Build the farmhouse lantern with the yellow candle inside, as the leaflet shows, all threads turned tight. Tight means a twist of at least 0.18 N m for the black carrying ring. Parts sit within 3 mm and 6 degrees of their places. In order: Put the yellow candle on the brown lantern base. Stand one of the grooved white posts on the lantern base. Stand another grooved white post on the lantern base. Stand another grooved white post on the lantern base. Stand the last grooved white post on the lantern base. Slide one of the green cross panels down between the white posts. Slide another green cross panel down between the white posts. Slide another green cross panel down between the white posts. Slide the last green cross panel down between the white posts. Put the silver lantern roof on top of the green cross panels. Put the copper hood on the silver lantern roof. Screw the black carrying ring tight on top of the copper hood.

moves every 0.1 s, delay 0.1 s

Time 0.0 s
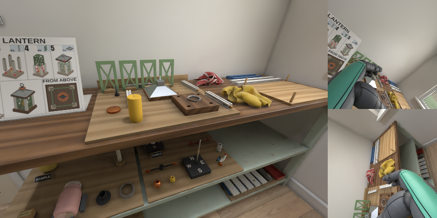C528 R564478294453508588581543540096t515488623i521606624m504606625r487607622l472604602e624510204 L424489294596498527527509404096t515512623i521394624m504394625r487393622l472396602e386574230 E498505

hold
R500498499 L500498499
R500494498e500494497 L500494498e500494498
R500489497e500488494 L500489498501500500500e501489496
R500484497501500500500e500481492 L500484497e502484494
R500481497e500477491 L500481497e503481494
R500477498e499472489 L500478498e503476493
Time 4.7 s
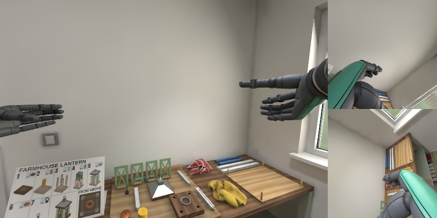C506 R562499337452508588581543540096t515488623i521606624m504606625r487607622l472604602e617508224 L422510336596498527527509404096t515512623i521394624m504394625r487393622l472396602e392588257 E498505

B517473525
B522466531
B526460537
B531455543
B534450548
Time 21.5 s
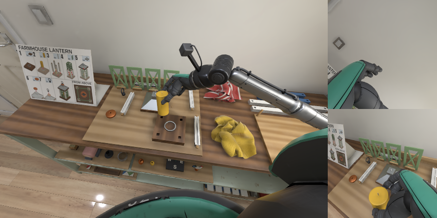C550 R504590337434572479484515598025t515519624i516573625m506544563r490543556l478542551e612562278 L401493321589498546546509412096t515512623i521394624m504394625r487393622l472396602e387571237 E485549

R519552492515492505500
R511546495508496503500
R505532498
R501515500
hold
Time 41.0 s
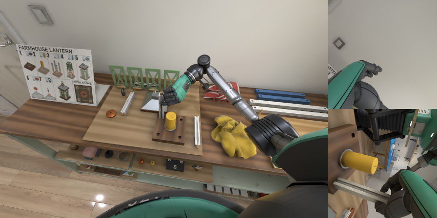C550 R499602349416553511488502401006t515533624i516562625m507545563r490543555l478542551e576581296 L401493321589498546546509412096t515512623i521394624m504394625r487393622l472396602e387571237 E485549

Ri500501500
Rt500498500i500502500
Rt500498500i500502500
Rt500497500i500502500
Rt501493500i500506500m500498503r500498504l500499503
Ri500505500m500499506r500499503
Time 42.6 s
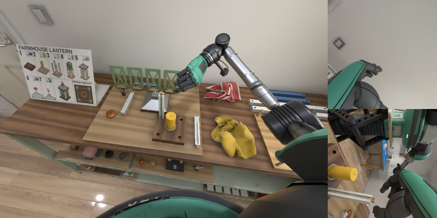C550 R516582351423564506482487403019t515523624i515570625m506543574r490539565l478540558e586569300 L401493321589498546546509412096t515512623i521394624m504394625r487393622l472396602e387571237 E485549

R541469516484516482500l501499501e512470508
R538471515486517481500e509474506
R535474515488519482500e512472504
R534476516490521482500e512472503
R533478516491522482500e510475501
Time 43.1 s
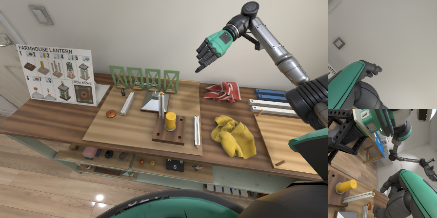C550 R539566360451587504445472422019t515523624i515570625m506543574r490540566l479539559e594550304 L401493321589498546546509412096t515512623i521394624m504394625r487393622l472396602e387571237 E485549

R532479516492522483500
R530481516493523484500
R529482516494524484500
R527483515494524485500
R526483515494525486500
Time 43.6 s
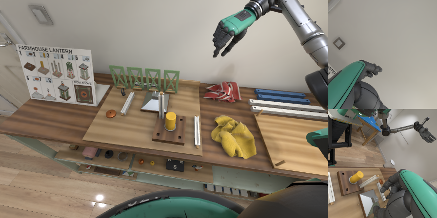C550 R554558368478597505415483451019t515523624i515570625m506543574r490540566l479539559e596542305 L401493321589498546546509412096t515512623i521394624m504394625r487393622l472396602e387571237 E485549

R525485515494525486500
R524486515495525487500
R523487515495526487500
R522487515495526488500
R521488514495526489500
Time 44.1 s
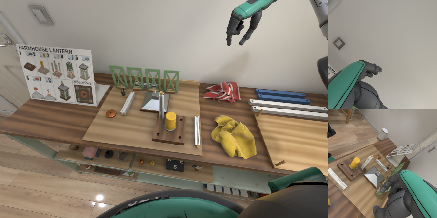C550 R568550375502600498400502494019t515523624i515570625m506543574r490540566l479539559e596534306 L401493321589498546546509412096t515512623i521394624m504394625r487393622l472396602e387571237 E485549

R520489514496526489500
R519490513496527489500
R518490513495527490500
R515492511496523492500
R511494509498517495500
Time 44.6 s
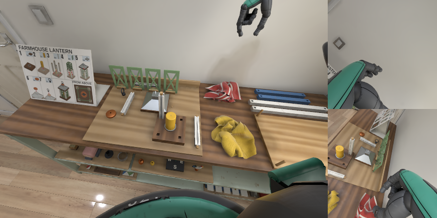C550 R579545382517597484411522539019t515523624i515570625m506543574r490540566l479539559e592527308 L401493321589498546546509412096t515512623i521394624m504394625r487393622l472396602e387571237 E485549

R506497505499509497500
R503498502
R501499500500501499500
hold
hold
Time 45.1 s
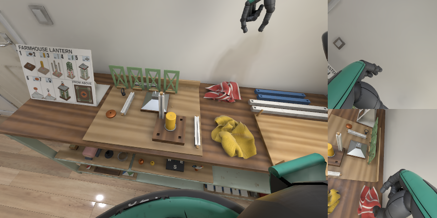C550 R582543384519596479420527553019t515523624i515570625m506543574r490540566l479539559e590524309 L401493321589498546546509412096t515512623i521394624m504394625r487393622l472396602e387571237 E485549

hold
B501503503
B506511511
B511524524
B517537536
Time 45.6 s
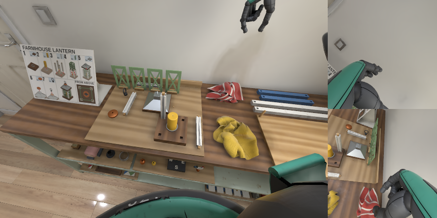C550 R582543384518596479420527553019t515523624i515570625m506543574r490540566l479539559e590524309 L401492321589499546546510412096t515512623i521394624m504394625r487393622l472396602e386571238 E485549

B521548546
B524556553
B525560558
B526561559
B525557556
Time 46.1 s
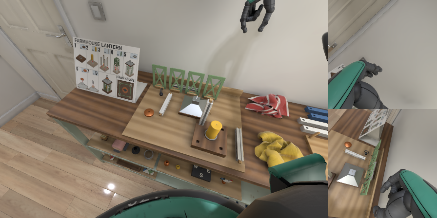C550 R582543384519596479420528553019t515523624i515570625m506543574r490540566l479539559e596524306 L401494321589498546546509412096t515512623i521394624m504394625r487393622l472396602e391571238 E485549

B522552550
B518543542
B514532532
B509519519
hold
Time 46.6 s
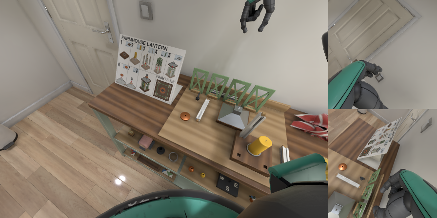C550 R583543384520596479420528553019t515523624i515570625m506543574r490540566l479539559e594524308 L401494321589498546546509412096t515512623i521394624m504394625r487393622l472396602e390571237 E485549

hold
hold
hold
hold
hold
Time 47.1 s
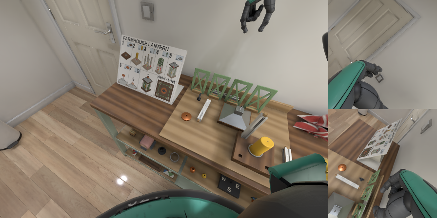C550 R582543384518596479420527553019t515523624i515570625m506543574r490540566l479539559e589524309 L401493321589498546546509412096t515512623i521394624m504394625r487393622l472396602e386571237 E485549

hold
hold
hold
hold
hold
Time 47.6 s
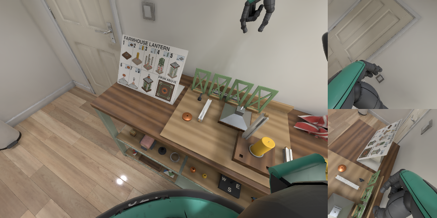C550 R582543384519596479420527553019t515523624i515570625m506543574r490540566l479539559e590524309 L401493321589498546546509412096t515512623i521394624m504394625r487393622l472396602e387571237 E485549

R498502500 L498503500
R499507500e498512503 L498508500e499508500
R500514500e497521504 L500514501e498514501
R501523501e497529505 L501521502e498521501
R500525501e499531504 L501524502e499524501
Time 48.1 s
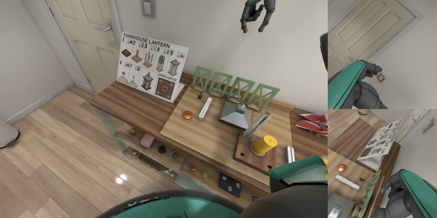C551 R583544384519596479420527553019t515523624i515570625m506543574r490540566l479539559e590525309 L401494321589498546546509412096t515512623i521394624m504394625r487393622l472396602e388570236 E485549

R499528501e500534504 L500528501e500527500
R500526500e501532504 L500527500e500527501
R500523500499500500500e500529504 L499523499e498524501
R500522499e500528504 L499521499499500500500e497523502
R499522500e501529504 L500521500e497523503
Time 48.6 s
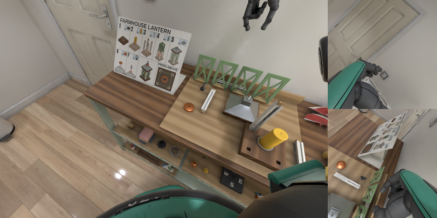C552 R583545381519596478420528553019t515523624i515570625m506543574r490540566l479539559e591528308 L402495318589498546546509412096t515512623i521394624m504394625r487393622l472396602e388571233 E485549

R500522500e501529504 L500522501e498524503
R501522500e501529504 L500522501e498524502
R501522500e502528504 L500521500e498524502
R500521500e503527503 L500521499e498524502
R500520499e504526502 L500520499e497523502
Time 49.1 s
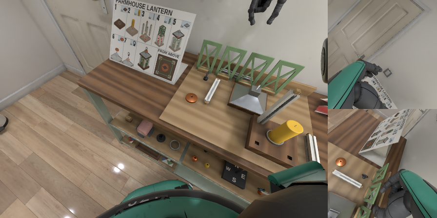C555 R585544376519596478420528553019t515523624i515570625m506543574r490540566l479539559e593530306 L403494314589499546546508412096t515512623i521394624m504394625r487393622l472396602e388570230 E485549

R500520499e506525502 L500520500e497523502
R500521500e506524502 L500520500e497524503
R500521500e506525502 L500521499e498525503
R500520499e507524501 L501520499e497524503
R501516498e506523502 L501517498501500500500e495522503
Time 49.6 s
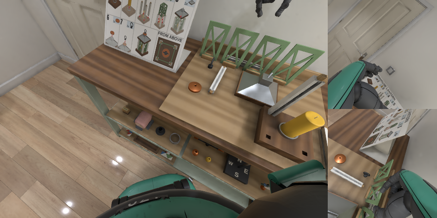C558 R586541370519596478420528553019t515523624i515570625m506543574r490540566l479539559e598531301 L405491309589499546546508412096t515512623i521394624m504394625r487393622l472396602e388570226 E485549

R500510499501500500500e504519503 L501511497e493517504
R500503499 L500504497
L500499498
hold
hold
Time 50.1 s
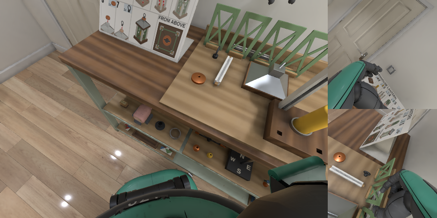C560 R587536367519596479420527553019t515523624i515570625m506543574r490540566l479539559e600529298 L406486305589498546546509412096t515512623i521394624m504394625r487393622l472396602e386567224 E485549

hold
hold
hold
hold
hold
E489496
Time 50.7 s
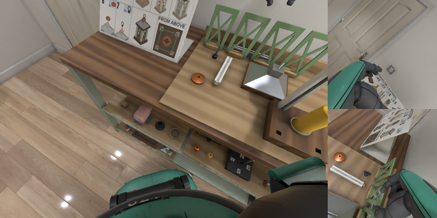C560 R587537367519596479420527553019t515523624i515570625m506543574r490540566l479539559e600529299 L406487305589498546546509412096t515512623i521394624m504394625r487393622l472396602e386567225 E485549

E464486
E430472
E396458
E370447
E357442
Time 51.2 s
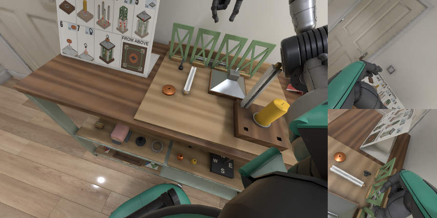C552 R546539384524596485408527529019t515523624i515570625m506543574r490540566l479539559e577532322 L389489274572498569569509428096t515512623i521394624m504394625r487393622l472396602e393570191 E469542

E359443
E376450
E405462
E442477
hold
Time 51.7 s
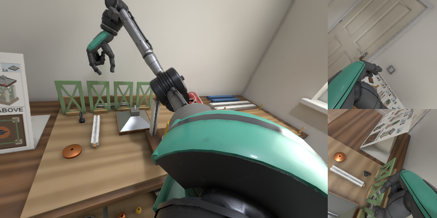C531 R444547377528596502410528467019t515523624i515570625m506543574r490540566l479539559e507539347 L386497194516498599598509484096t515512623i521394624m504394625r487393622l472396602e439577131 E432527

hold
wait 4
Ri500501500
Rt500496501i500506502m500500506
Rt500485502i502517502m499507525
Rt500473501i505526501m498531545
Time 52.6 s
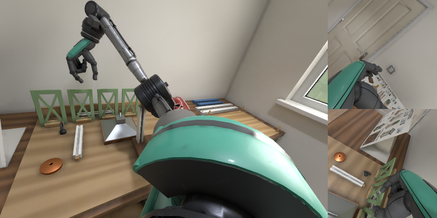C529 R434548373528596504412528462020t515522624i515572626m506543575r490540566l479539559e499540347 L388498187509498600599509491096t515512623i521394624m504394625r487393622l472396602e446578127 E428526

Rt500470498i508528497m500554544
Rt500478497m503552527
Rm501537507
Rm501517500
hold
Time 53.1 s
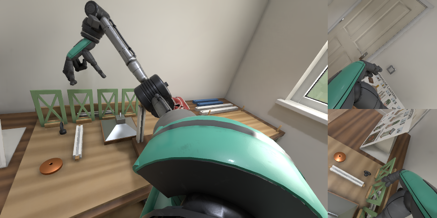C529 R434548373528596504412528462096t515489623i523601626m507599626r490540566l479539559e499540347 L388498187509498600599509491096t515512623i521394624m504394625r487393622l472396602e446578127 E428526

hold
R500485500e498485500
R500468500e499469498
R500449500502500501500e495455494
R498441501504501502500e492448488 Le500500500
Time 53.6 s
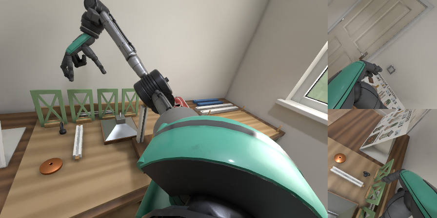C529 R434542373528596504412528462096t515488623i523601626m507606625r490540566l479539559e499534347 L388498187509498600599509491096t515512623i521394624m504394625r487393622l472396602e446578127 E428526

R492442504509503505500e489452485
R485456509512504506500
R478497511
R473537511501499500500
R475562510495498498500
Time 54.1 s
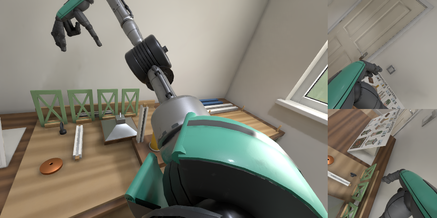C529 R429520377522596515409526469096t515488623i523601626m507606625r490540566l479539559e492515341 L388498187509498600599509491096t515512623i521394624m504394625r487393622l472396602e446578128 E428526

R479565507492497497500
R485565503492498497500
R488563499494498498500
R493550499497499499500
R496534499
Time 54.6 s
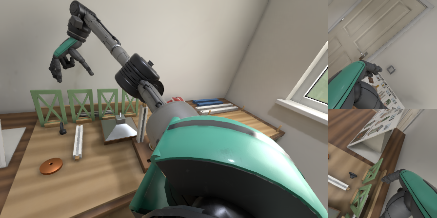C529 R419553379527596506411527462096t515488623i523601626m507606625r490540566l479539559e487529341 L388498187509498600599509491096t515512623i521394624m504394625r487393622l472396602e446578128 E428526

R499516499
R500506500
hold
R500499500
hold
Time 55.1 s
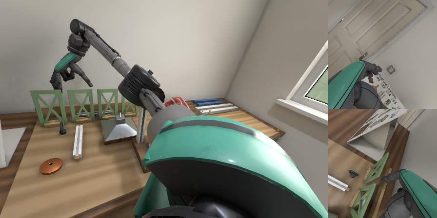C529 R418562379527596505412527462096t515488623i523601626m507606625r490540566l479539559e488534342 L388498187509498600599509491096t515512623i521394624m504394625r487393622l472396602e446578127 E428526

hold
hold
R500499499
hold
hold
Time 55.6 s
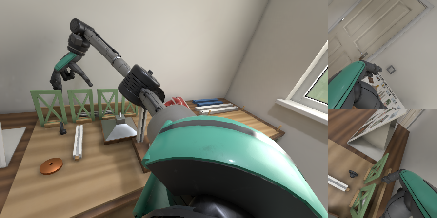C529 R418562379527596505412527462096t515488623i523601626m507606625r490540566l479539559e488534342 L388498187509498600599509491096t515512623i521394624m504394625r487393622l472396602e446578127 E428526

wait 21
R497509499501500497500
R494520498503500493500
R493532497505500489500e487503491
R493539497507500487500
R494543497508500486500
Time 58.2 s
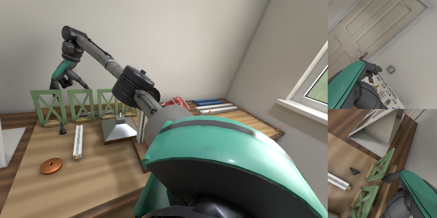C529 R416571378538592510415538463096t515488623i523602625m507606625r490540566l479539559e485535340 L388498187509498600599509491096t515512623i521394624m504394625r487393622l472396602e446578127 E428526

R494542497508500486500
R496530498506500490500
R498517499504500494500
R502508501502500497500
R504506502502499498500
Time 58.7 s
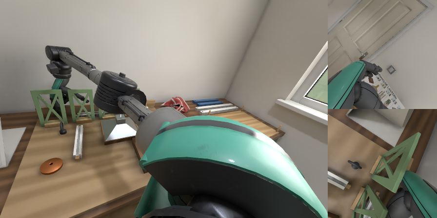C529 R415586377554582518424557468096t515488623i523602625m507606625r490540566l479539559e475538333 L388498187509498600599509491096t515512623i521394624m504394625r487393622l472396602e446578127 E428526

R507503504
R508501504
R509499505
R509499505
R509499505
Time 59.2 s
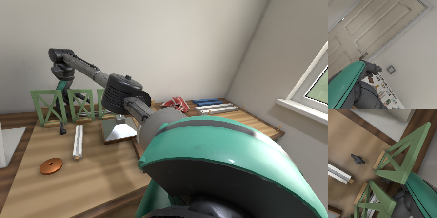C529 R418588380555581520425558469096t515488623i523602625m507606625r490540566l479539559e478540336 L388498187509498600599509491096t515512623i521394624m504394625r487393622l472396602e446578127 E428526

R509500504
R509500505
R509500505
R509499505
R510499505
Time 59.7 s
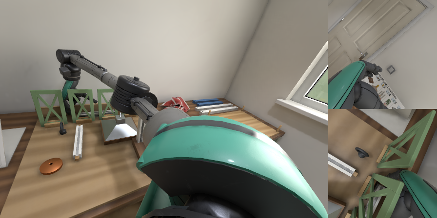C529 R423588382554581520425558468096t515488623i523603625m507606625r490540566l479539559e483541339 L388498187509498600599509491096t515512623i521394624m504394625r487393622l472396602e446578127 E428526

R515499508
R521500512
R525500514
R526500514
R526499513
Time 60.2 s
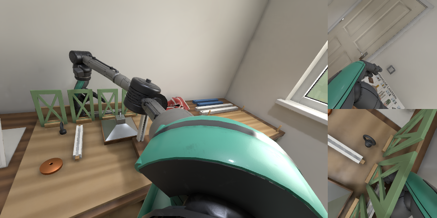C529 R432588387554581520425558468096t515488623i523603625m507606625r490540566l479539559e491542344 L388498187509498600599509491096t515512623i521394624m504394625r487393622l472396602e446578128 E428526

R525500514
R525500514
R525500514
R525500514
R525500514
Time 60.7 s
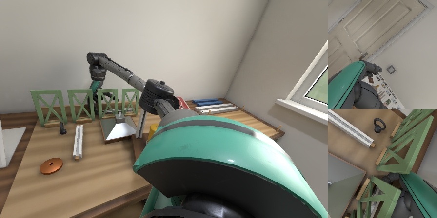C529 R445588394554581520425558468096t515488623i523603625m507606625r490540566l479539559e502543348 L388498187509498600599509491096t515512623i521394624m504394625r487393622l472396602e446578128 E428526

R525500514
R525500514
R525499514
R525499513e516495503
R525499513
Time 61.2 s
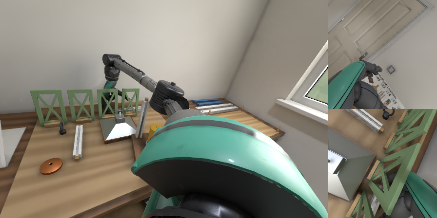C529 R458587401554582520425558468096t515488623i523603625m507606625r490540566l479539559e511543350 L388498187509498600599509491096t515512623i521394624m504394625r487393622l472396602e446578127 E428526

R525499513
R525500514
R525500514
R525500514
R525500513
